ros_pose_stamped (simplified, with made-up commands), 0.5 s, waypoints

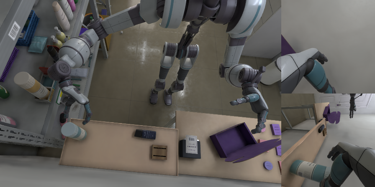R 582 -645 189, 84 -16 -52, 20 98 2, 86, tips 22 5 153, 30 111 155, 5 111 154. L 570 136 380, 61 -78 15, -79 -61 4, 119, tips 21 13 152, 30 -130 154, 6 -130 154. Base. Camera 760 -348 1045, -37 4 -93, -5 100 6
right_pose: {position: {x: 0.5822, y: -0.6453, z: 0.1889}, orientation: {x: 0.092, y: 0.867, z: -0.042, w: 0.488}}
right_gripper: {position: 0.0859}
right_thumb: {thumb_x: 0.0215, thumb_y: 0.0047, thumb_z: 0.1533}
right_index: {index_x: 0.0298, index_y: 0.1110, index_z: 0.1548}
right_middle: {middle_x: 0.0053, middle_y: 0.1112, middle_z: 0.1544}
left_pose: {position: {x: 0.5701, y: 0.1362, z: 0.3801}, orientation: {x: 0.593, y: -0.274, z: 0.675, w: 0.344}}
left_gripper: {position: 0.1190}
left_thumb: {thumb_x: 0.0214, thumb_y: 0.0135, thumb_z: 0.1519}
left_index: {index_x: 0.0299, index_y: -0.1296, index_z: 0.1536}
left_middle: {middle_x: 0.0058, middle_y: -0.1301, middle_z: 0.1545}
base: {forward: 0.0000, left: 0.0000, turn_left: 0.000}

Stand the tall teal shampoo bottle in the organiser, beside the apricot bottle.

right_pose: {position: {x: 0.6299, y: -0.6602, z: 0.1592}, orientation: {x: 0.045, y: 0.865, z: -0.025, w: 0.499}}
right_gripper: {position: 0.0863}
right_thumb: {thumb_x: 0.0216, thumb_y: 0.0044, thumb_z: 0.1533}
right_index: {index_x: 0.0297, index_y: 0.1112, index_z: 0.1548}
right_middle: {middle_x: 0.0053, middle_y: 0.1114, middle_z: 0.1544}
left_pose: {position: {x: 0.5703, y: 0.1363, z: 0.3798}, orientation: {x: 0.593, y: -0.274, z: 0.675, w: 0.344}}
base: {forward: 0.0000, left: -0.0002, turn_left: 0.000}
